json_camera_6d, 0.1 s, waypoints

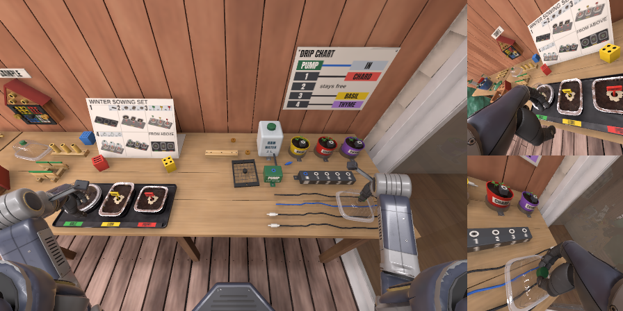R 490 154 676, 0 66 75, 79 -46 40, 16, tips 15 31 124, 24 60 125, 7 63 125, -10 42 56, -22 41 51. L -481 165 568, 0 66 75, 57 62 -54, 38, tips 15 -20 124, 23 -73 126, 6 -73 125, -10 -40 66, -21 -39 60. Base. Head 0 49. Camera 1549, 0 -66 -75
{"right": {"position": [0.490, 0.154, 0.676], "rotation": [-0.614, -0.593, 0.520, 0.789, -0.463, 0.404], "gripper": 0.016, "thumb": [0.015, 0.031, 0.124], "index": [0.024, 0.060, 0.125], "middle": [0.007, 0.063, 0.125], "ring": [-0.010, 0.042, 0.056], "little": [-0.022, 0.041, 0.051]}, "left": {"position": [-0.481, 0.165, 0.568], "rotation": [0.824, -0.424, 0.375, 0.566, 0.621, -0.542], "gripper": 0.038, "thumb": [0.015, -0.020, 0.124], "index": [0.023, -0.073, 0.126], "middle": [0.006, -0.073, 0.125], "ring": [-0.010, -0.040, 0.066], "little": [-0.021, -0.039, 0.060]}, "base": [0.000, 0.000, 0.000], "head": [-0.001, 0.849]}

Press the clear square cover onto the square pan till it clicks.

{"right": {"position": [0.490, 0.151, 0.673], "rotation": [-0.615, -0.592, 0.521, 0.789, -0.463, 0.405], "gripper": 0.002, "thumb": [0.017, 0.050, 0.118], "index": [0.022, 0.052, 0.123], "middle": [0.006, 0.054, 0.122], "ring": [-0.010, 0.042, 0.056], "little": [-0.021, 0.040, 0.052]}, "left": {"position": [-0.481, 0.165, 0.568], "rotation": [0.824, -0.424, 0.375, 0.566, 0.621, -0.542], "gripper": 0.038, "thumb": [0.015, -0.020, 0.124], "index": [0.024, -0.074, 0.126], "middle": [0.006, -0.073, 0.125], "ring": [-0.010, -0.041, 0.065], "little": [-0.021, -0.039, 0.060]}, "base": [0.000, 0.000, 0.001], "head": [-0.001, 0.849]}
